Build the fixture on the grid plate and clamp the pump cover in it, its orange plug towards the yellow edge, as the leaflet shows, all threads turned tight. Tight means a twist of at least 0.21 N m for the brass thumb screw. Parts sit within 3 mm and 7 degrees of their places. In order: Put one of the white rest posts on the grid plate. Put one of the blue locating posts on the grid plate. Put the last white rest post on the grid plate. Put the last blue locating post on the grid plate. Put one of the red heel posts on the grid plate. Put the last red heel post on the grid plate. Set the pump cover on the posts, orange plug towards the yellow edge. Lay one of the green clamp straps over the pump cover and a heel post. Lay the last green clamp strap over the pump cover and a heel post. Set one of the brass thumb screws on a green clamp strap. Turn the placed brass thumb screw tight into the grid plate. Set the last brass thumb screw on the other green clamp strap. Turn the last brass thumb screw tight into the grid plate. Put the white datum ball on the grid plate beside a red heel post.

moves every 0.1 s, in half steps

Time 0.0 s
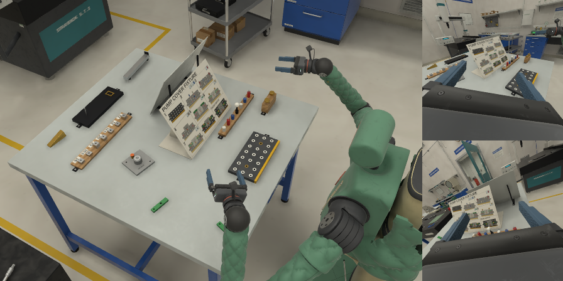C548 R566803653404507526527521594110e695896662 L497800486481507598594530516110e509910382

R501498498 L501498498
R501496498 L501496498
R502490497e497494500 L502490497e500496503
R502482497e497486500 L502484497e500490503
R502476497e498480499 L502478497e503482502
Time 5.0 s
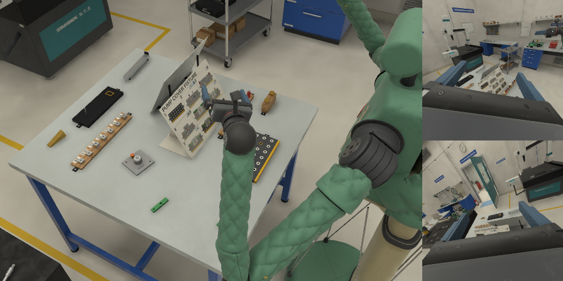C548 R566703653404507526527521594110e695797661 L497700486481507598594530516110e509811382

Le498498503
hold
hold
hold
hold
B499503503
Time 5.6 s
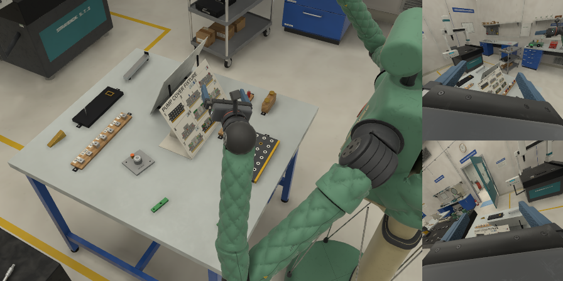C548 R566703653404507526527521594110e695796662 L497700486481507598594530516110e509811382

B498511509
B497521516
L497500485 B495530523
B492539529
B491546535
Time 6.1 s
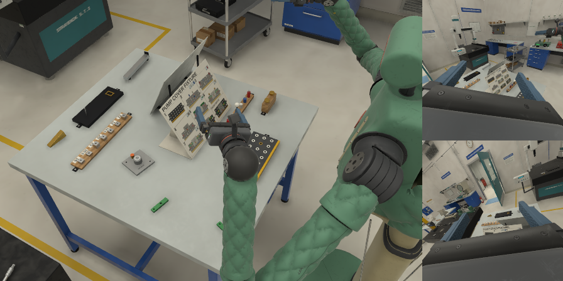C548 R547703630402507518519521596110e678795653 L492700458473507596593530524110e514812360

B490551540
B489555543
B488558545
B488557544
B488555544
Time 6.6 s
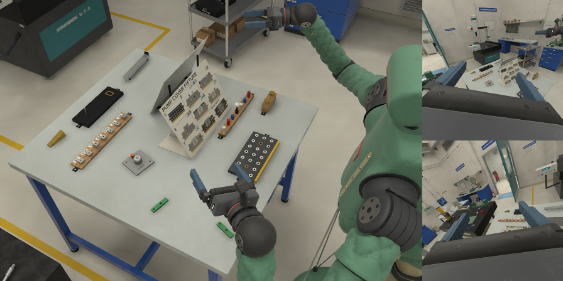C548 R517703583400507502504521598110e643796626 L490700404458507591588530538110e525810311

B490552541
B491546536
B492538530
B494530523
B497520515
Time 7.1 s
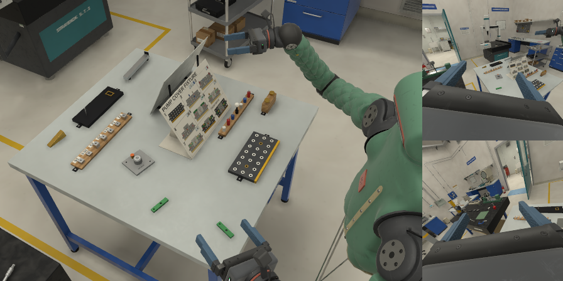C548 R501702547401507492493520598110e619796601 L494700367449507586583529548110e541810275

B499510508
hold
hold
hold
hold
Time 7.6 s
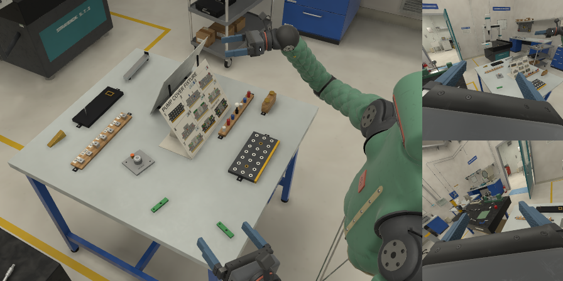C548 R499703545401507490492521597110e616796598 L495700365447507585582530549110e543810271

hold
hold
hold
hold
hold
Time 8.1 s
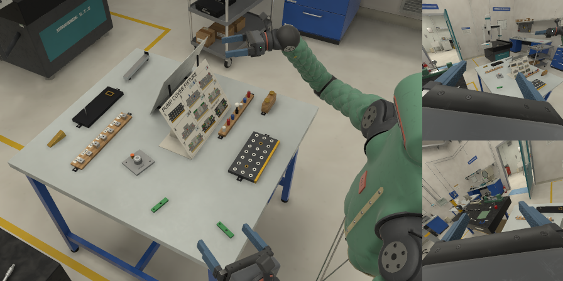C548 R499703544401507490492521597110e616796599 L495700364447507585582530549110e543811271

R503520510501502496497
R503546520500502493491
R502574530501504488500
R502594540502506484493
R503604542503506482500e555544474
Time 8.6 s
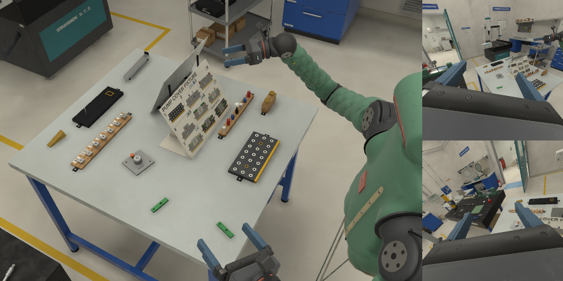C548 R499721552402517493497520598094e624805594 L495700364447507585582530549110e543810271

R501604541502506481494e554538476
R500604543502506481500e551536476
R500606543502506481494e550532475
R503602542503506482500e547526478
R503602542503506482493e543522480
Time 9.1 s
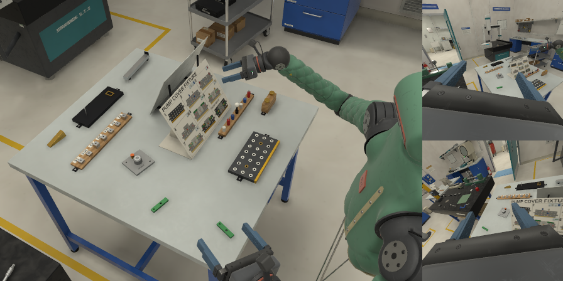C548 R498750564406533499505518598075e640815587 L495700364447507585582530549110e543811271

R501604544502506481500e539518482
R501604544502506481494e536514482
R503604542502506481500e534510486
R504602541502506481494e529508489
R503604542503506482500e525506491
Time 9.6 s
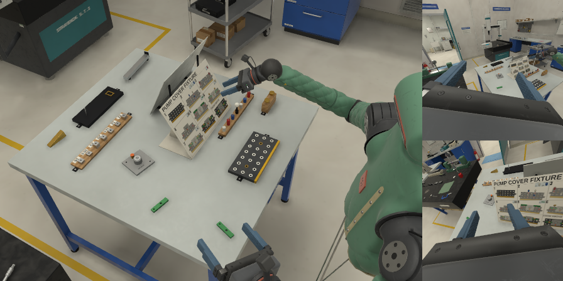C548 R498779576413549505513514598063e651820581 L495700364447507585582530549110e543811271

R501602541502506484494e522504491
R503600542501506483500
R504604544502506481493
R503604542503506482500
R503600542503506482494
